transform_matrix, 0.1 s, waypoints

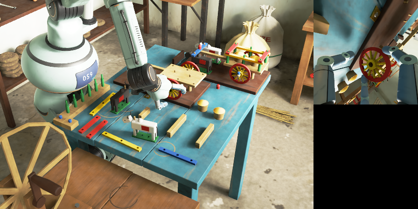R 458 -25 53, 0 72 -69, 1 69 72, 84, tips 0 -39 145, 49 23 147, -50 24 147. Base. Camera 1020 -1065 849, -41 70 -58, 86 51 -1
matrix: -1.000 0.007 0.004 0.458 0.007 0.689 0.725 -0.025 0.002 0.725 -0.689 0.053; gripper: 0.084; thumb: 0.000 -0.039 0.145; index: 0.049 0.023 0.147; middle: -0.050 0.024 0.147
base: 0.000 0.000 0.000

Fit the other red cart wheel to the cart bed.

matrix: -1.000 0.007 0.004 0.457 0.008 0.689 0.725 -0.009 0.003 0.725 -0.689 0.053; gripper: 0.070; index: 0.037 0.021 0.146; middle: -0.037 0.021 0.146
